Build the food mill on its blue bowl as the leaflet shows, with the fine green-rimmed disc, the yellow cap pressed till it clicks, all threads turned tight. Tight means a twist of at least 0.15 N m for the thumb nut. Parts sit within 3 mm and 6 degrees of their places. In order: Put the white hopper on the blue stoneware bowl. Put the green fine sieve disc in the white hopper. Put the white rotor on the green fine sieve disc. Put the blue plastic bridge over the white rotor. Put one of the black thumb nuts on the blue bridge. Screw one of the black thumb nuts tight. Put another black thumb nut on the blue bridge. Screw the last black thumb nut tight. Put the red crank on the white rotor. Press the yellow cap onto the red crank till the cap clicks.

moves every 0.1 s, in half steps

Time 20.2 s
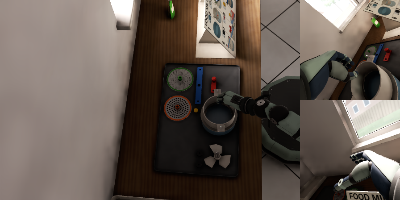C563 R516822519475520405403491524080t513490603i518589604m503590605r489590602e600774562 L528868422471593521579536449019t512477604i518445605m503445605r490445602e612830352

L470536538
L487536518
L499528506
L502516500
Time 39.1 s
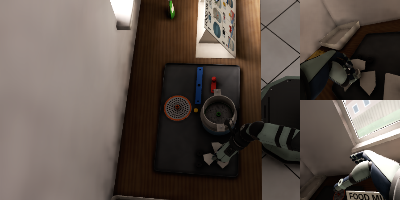C563 R516822519475520405403491524080t513490603i518589604m503590605r489590602e600774562 L518898375470593523560500580002t514473590i517453592m505463557r492466551e601823355

L504418503t501495498i499505497r500500498
L502406500498498500500m500500497r500500498
L502398500498498500500r500499498
L502394502t501493497i501506496
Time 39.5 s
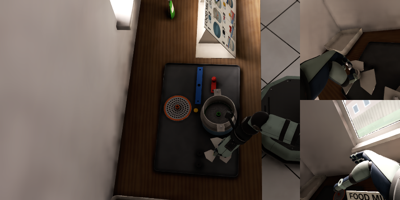C563 R516822519475520405403491524080t513490603i518589604m503590605r489590602e600774562 L518879375470593522559500581002t515473590i515453592m505463554r492466549e604820355

L503400519500496500500i501507496m500499499r500499499
L506414543t502492497i502508496m500499499r500499499
L509438570498496500500
L509468592500494500500r500499499e451398560
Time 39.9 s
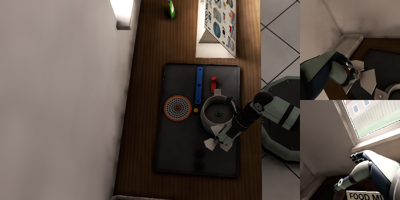C563 R516822519475520405403491524080t513490603i518589604m503590605r489590602e600774562 L519861383469593521557500582002t515473590i517453592m505463553r492465548e599806359

L512490605500494498500e446386583
L514498605500492500500e446388602
L516504603500492500500e446406614
L515508599502494500500e450428616
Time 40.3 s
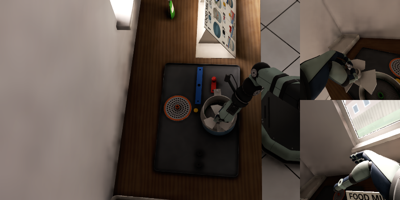C563 R515822519475520405403491524080t513490603i518589604m503590605r489590602e600774562 L520860402468593519553501585002t515473590i517453592m505463553r492464547e588784380

L512520586502496498500t501493497i500507496
L508536560502496500500t501494497i499506496
L506542533t501497499i499504498
L502536512r500500501
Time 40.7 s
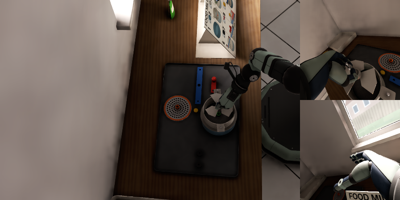C563 R516822519475520405403491524080t513490603i518589604m503590605r489590602e600774562 L522867419467593519550500587003t515473590i515453592m505463553r492464547e578779396

L504524503i501503498m500500501
hold
L502500498
hold
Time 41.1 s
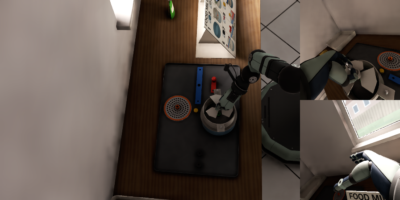C563 R516822519475520405403491524080t513490603i518589604m503590605r489590602e600774562 L522870419467593519550500587003t516473591i516453592m505463554r492464548e576781397

hold
hold
hold
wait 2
L502506498496500499500
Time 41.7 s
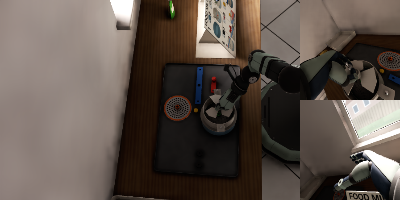C563 R516822519475520405403491524080t513490603i518589604m503590605r489590602e600774562 L522870419467593519550500587003t516473591i516453592m505462554r492464548e576781397

L500516500492502499500
L500526500492502499500
L502534500496502499500
L502538500
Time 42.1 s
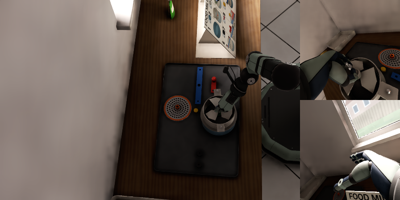C563 R515822519475520405403491524080t513490603i518589604m503590605r489590602e600774562 L522876419468594515551504586003t516473591i516453592m505462554r492464548e572783401

L502534500
L502526498
L504518499
hold
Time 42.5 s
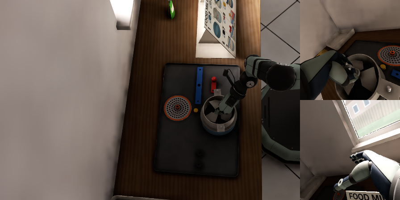C563 R516822519475520405403491524080t513490603i518589604m503590605r489590602e600774562 L522882418468594515551504586003t516473591i516453592m505462554r492464548e569787403

L502502500
hold
hold
hold
hold
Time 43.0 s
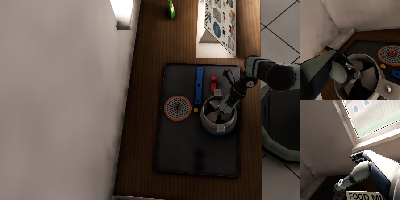C563 R516822519475520405403491524080t513490603i518589604m503590605r489590602e600774562 L522882419468594515551504586003t516473591i516453592m505462554r492464548e568787403

L502500500498502500500
L502504500
L502508498
L502510498
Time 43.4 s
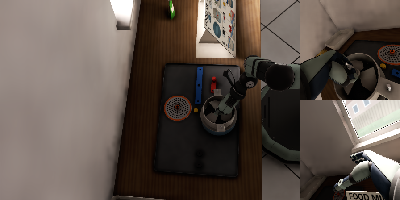C563 R516822519475520405403491524080t513490603i518589604m503590605r489590602e600774562 L522883419468594514552504585003t516473591i516453592m505462554r492464548e568788404

L502512500
L502512500
L502510500
L502508500
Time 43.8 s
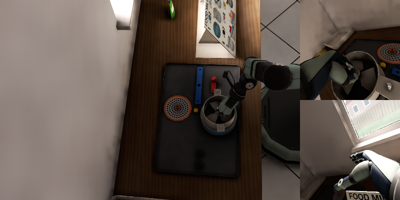C563 R516822519475520405403491524080t513490603i518589604m503590605r489590602e600774562 L522886419468594514552504586003t516473591i516453592m505462554r492464548e566789404

L504508499
L504504499
hold
Lm500500501
Li500504498
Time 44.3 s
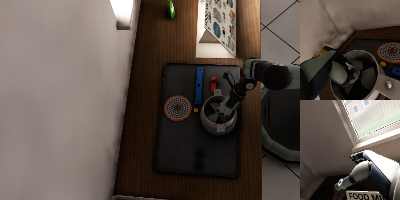C563 R516822519475520405403491524080t513490603i518589604m503590605r489590602e600774562 L522887418468594514552504586003t516473590i516453592m505463554r492464548e566790405

Lt500498499i500502499
Lt500499500i500501500m500500499
Lt500501500i500499500m500500499
hold
Lt500502500i500499500
Li500499500
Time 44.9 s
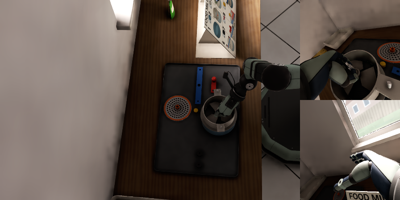C563 R516822519475520405403491524080t513490603i518589604m503590605r489590602e600774562 L522887418468594514552504586005t516475590i515451592m505463554r492464548e566790405

L500492500t500505501i500495500
L502476500498504500500t499508501i499490500m500501504r500501503e512490486
L499456506496510497500t498510500i498488500m500500505r500502505
L494440515492518497500i498489500m500500505r500502506
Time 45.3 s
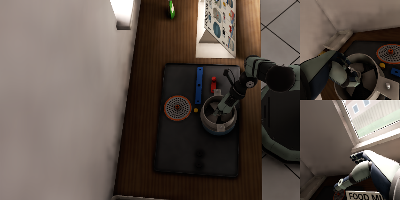C563 R516822519475520405403491524080t513490603i518589604m503590605r489590602e601774562 L521881419470594514556505583019t515484591i514441592m505463558r492466551e568788402

L485440536486530496500m500500505
L475458565481546491500t499500500r500500503
L464480588477556489500
L459504595479558489500m500500501
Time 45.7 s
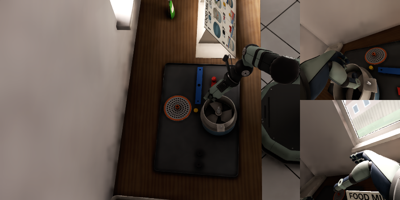C563 R516822519475520405403491524080t513490603i518589604m503590605r489590602e600774562 L515873434480598509581511558022t514485591i513436592m505463562r492466555e571782407

L459524595481558489500m500500501
L461538592484558488500
L466552582487554488500
L470568573491550489500
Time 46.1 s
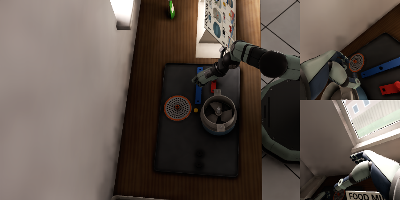C563 R516822519475520405403491524080t513490603i518589604m503590605r489590602e600774562 L507883453492600504598507519022t513485591i513436592m505463562r492466555e565788416

L476582557491544491500
L484592540493536491500
L491592525497530494500e466570511
L496580512499520496500e473564502
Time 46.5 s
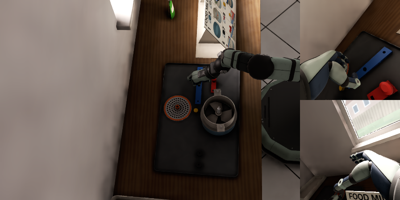C563 R515822519475520405403491524080t513490603i518589604m503590605r489590602e601774562 L503902461499600500600501493022t513485591i513436592m505463562r492466555e557801421

L500564502500512498500
L502546500500508498500
L502528500500506498500
hold
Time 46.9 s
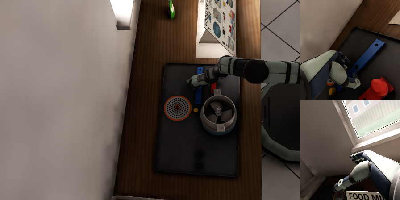C563 R516822519475520405403491524080t513490603i518589604m503590605r489590602e600774562 L503911461501600500599499488022t513485591i513436592m505463562r492466555e554809422

hold
L502498498
hold
L502502498
L500508498500500502500
L500512498
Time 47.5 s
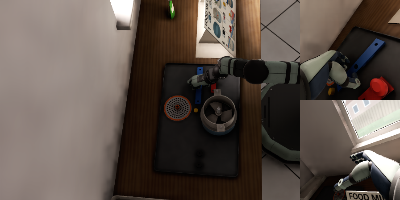C563 R516822519475520405403491524080t513490603i518589604m503590605r489590602e600774562 L503912461500600500599500488022t513485591i513436592m505463562r492466555e554810422

L500518498
L500518498502500500500
L502514498
L502508498
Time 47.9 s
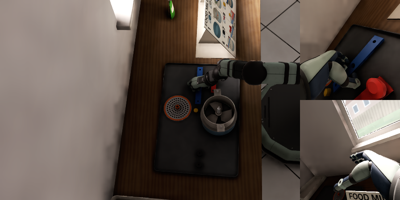C563 R516822519475520405403491524080t513490603i518589604m503590605r489590602e600774562 L503916461500600500599500488022t513485591i513436592m505463562r492466555e553813422

L502504498
hold
L502502498
L502502498500500500500
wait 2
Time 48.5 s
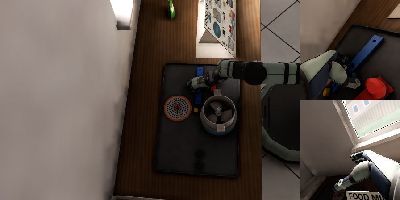C563 R516822519475520405403491524080t513490603i518589604m503590605r489590602e600774562 L503916461499600500599501488022t513485591i513437591m505463562r492466555e553813422

Lt500497500i500503500
Lt501495500i501505500
hold
Li501505500
Lt500498500i500505500
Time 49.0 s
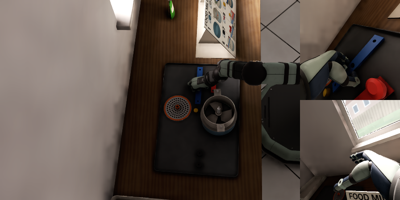C563 R516822519475520405403491524080t513490603i518589604m503590605r489590602e600774562 L503916461499600500599501488016t514481591i514441591m505463562r492466555e553813422

Lt500498500i500505500
Lt500497500i500505500
Lt500498500i500499500
Lt500497499i500503499m500500499
Lt500493497i501507497m500500497r500500498
Lt501490496i502511495
Lm500500497r500500498
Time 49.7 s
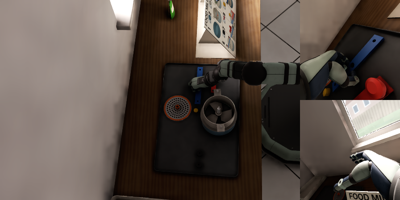C563 R516822519475520405403491524080t513490603i518589604m503590605r489590602e600774562 L503916461500600500599500488012t514479590i514444591m505463560r492466554e553813422

L502494498t501489497i502512496m500500497r500500498
L502478498r500500498
L502458498500498500500t501489496m500500497r500500498
L502442498r500500498
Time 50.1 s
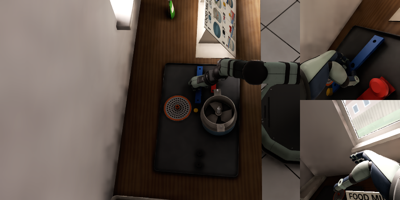C563 R515822519475520405403491524080t513490603i518589604m503590605r489590602e600774562 L503912461500600500599500488012t514479591i514445592m505463557r492466552e554810421

L502426498
L505412495500498500500i502511494m500500498r500500498
L506404487
L509400477498496500500
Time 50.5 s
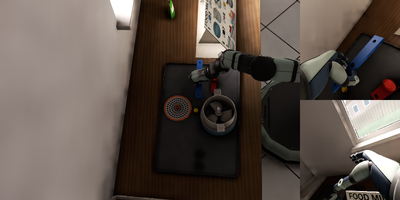C563 R516822519475520405403491524080t513490603i518589604m503590605r489590602e600774562 L503894460500600501599500490012t514479591i514445592m505463555r492466549e559797418

L515406468498496500500m500499498r500499498e537444463
L520414456500496500500
L526426441500496500500
L532444426500494500500
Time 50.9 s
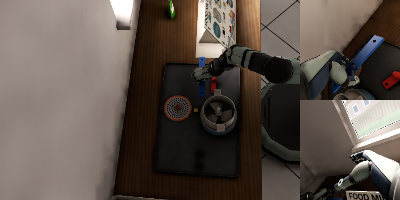C563 R516822519475520405403491524080t513490603i518589604m503590605r489590602e601774562 L507876451499600500600501492012t514479591i514445592m505462553r492465548e569785407

L536464414500494500500r500499499
L539482410500494498500
L541494409498494498500
L540502413498494500500
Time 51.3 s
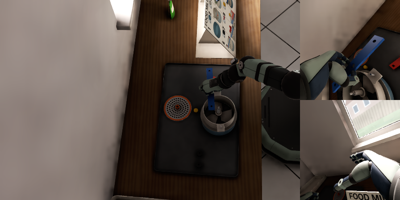C563 R516822519475520405403491524080t513490603i518589604m503590605r489590602e600774562 L516871432500600500600500497013t514479591i514445592m505462553r492464547e579782391

L535508420500494500500e540522429
L529514433
L523518451
L514520474498498500500
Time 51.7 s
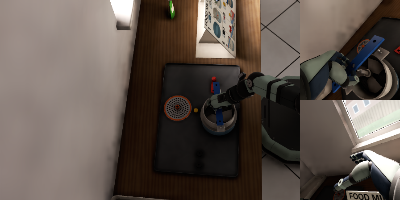C563 R516822519475520405403491524080t513490603i518589604m503590605r489590602e600774562 L522874418500600501600500499013t514479591i514445592m505462553r492464547e588787377

L508518489
hold
hold
L502498500
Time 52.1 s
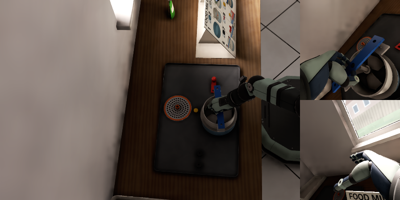C563 R515822519475520405403491524080t513490603i518589604m503590605r489590602e600774562 L522877416500600500600500500013t514479591i514445592m505462553r492464547e587788376

hold
hold
L502498500502500500500
L502500502504500503500
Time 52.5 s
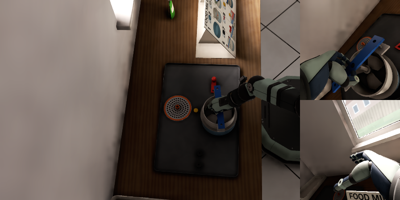C563 R516822519475520405403491524080t513490603i518589604m503590605r489590602e600774562 L522877416500600500600500500013t514479591i514445592m505462553r492464547e587788376

L502500502506500503500
L502500500504502503500
L502498500502502502500
L504500501502500502500
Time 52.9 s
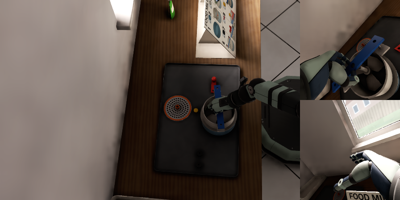C563 R516822519475520405403491524080t513490603i518589604m503590605r489590602e600774562 L522877416498600503600502499013t514479591i514445592m505462553r492464547e588789374

L504506503
L502510502
L502510500
L502508500
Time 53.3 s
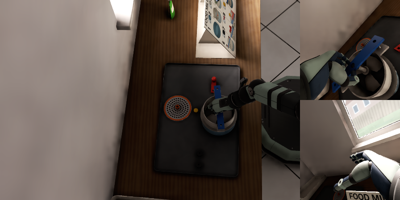C563 R516822519475520405403491524080t513490603i518589604m503590605r489590602e600774562 L522879416498600503600502500013t514479591i514445592m505462553r492464547e588791374

L502510500
L502510500
L502510500
L502510500
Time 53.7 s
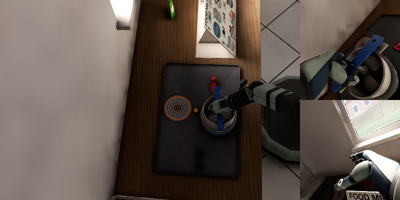C563 R516822519475520405403491524080t513490603i518589604m503590605r489590602e600774562 L522882416498600503600502500013t514479591i514445592m505462553r492464547e586792374

L502510500
L502510500
L502510500
L502508500
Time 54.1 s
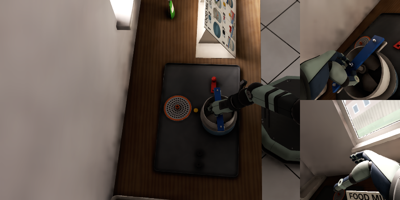C563 R516822519475520405403491524080t513490603i518589604m503590605r489590602e600774562 L522884416498600503600502500013t514479591i514445592m505462553r492464547e585793374

L502506500
L502504500
hold
hold
Lt501491496i502510495
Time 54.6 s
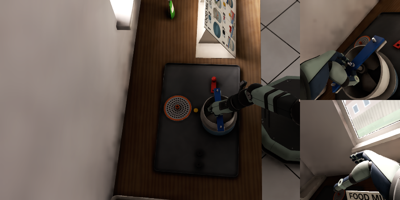C563 R516822519475520405403491524080t513490603i518589604m503590605r489590602e600774562 L522885416498600503600502500012t514479591i514445592m505462553r492464547e585793374

Lt500496498i501504498
Lt500501500i500500501
L502496500i500499500
L502482500500502500500t500502500
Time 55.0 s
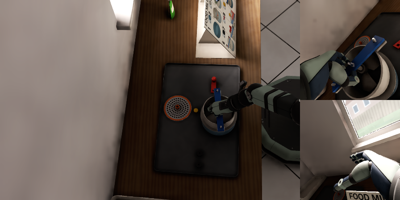C563 R516822519475520405403491524080t513490603i518589604m503590605r489590602e600774562 L522885416498600503600502500014t514480591i514443592m505462553r492464547e585793374

L499468496500506500500i500499499
L489456480500514500500t500503500i500498499
L477454459498520500500t499506500i499493500m500501502r500501502
L462466436498526500500t499505500i499494500m500501505r500501504e533526462
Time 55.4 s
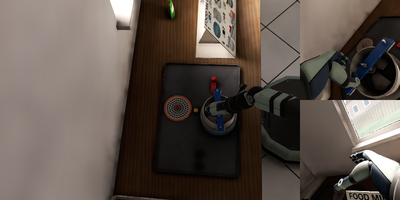C563 R516822519475520405403491524080t513490603i518589604m503590605r489590602e600774562 L518876410498600503599502488020t514484591i514439592m505463554r492464548e591793370

L449484418498532500500t499502500r500502505
L446496412496536499500m500500505r500502505
L444500409496536499500m500500505r500501505
L445508414498536500500
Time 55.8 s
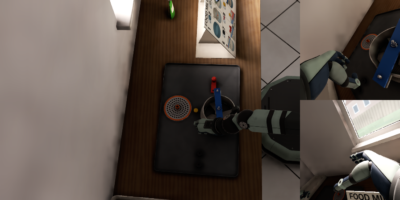C563 R515822519475520405403491524080t513490603i518589604m503590605r489590602e600774562 L506876391500600502593501463022t513485591i513437592m505463560r492467554e593799366

L450522422498536500500m500500503
L464554442498530500500
L480584469498522500500
L493598489500514500500
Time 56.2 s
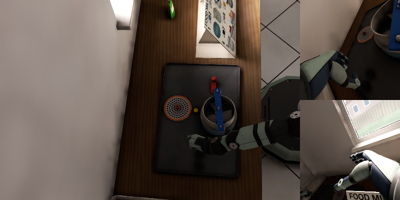C563 R515822519475520405403491524080t513490603i518589604m503590605r489590602e600774562 L499890380501600501583500445022t513485591i513437592m505463562r492466555e582806369

L500598500500510500500
L504586503500508502500
L504568503500506502500
L502550502500504502500
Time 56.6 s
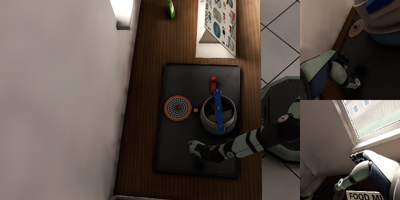C563 R516822519475520405403491524080t513490603i518589604m503590605r489590602e600774562 L499907380501600500580500440022t513485591i513437592m505463562r492466555e576817371

L501534504500504500500
L502516502
hold
hold
hold
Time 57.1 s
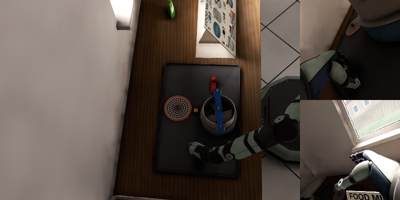C563 R516822519475520405403491524080t513490603i518589604m503590605r489590602e600774562 L499911380501600500579500439022t513485591i513437592m505463562r492466555e574821372

hold
hold
L504496503
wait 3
L502504502
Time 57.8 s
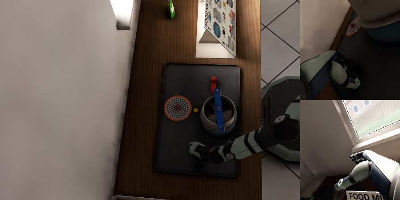C563 R516822519475520405403491524080t513490603i518589604m503590605r489590602e600774562 L499910380501600500579500439022t513485591i513437592m505463562r492466555e575821372

L504510501
L504516501
L504518501
L502516502
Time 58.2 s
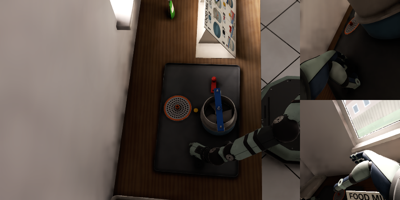C563 R516822519475520405403491524080t513490603i518589604m503590605r489590602e600774562 L500914380501600500579500439022t513485591i513437592m505463562r492466555e574823372

L504512503
hold
hold
hold
Lt501496500i501504500
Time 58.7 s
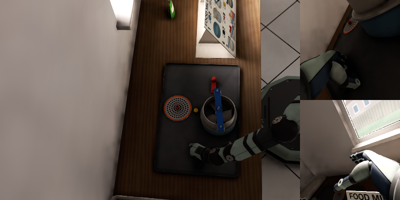C563 R516822519475520405403491524080t513490603i518589604m503590605r489590602e600774562 L500916380501600500579500439022t513485591i513437592m505463562r492466555e573824372

Lt501495500i501505500
hold
Li500505500
Lt500498500i500505500
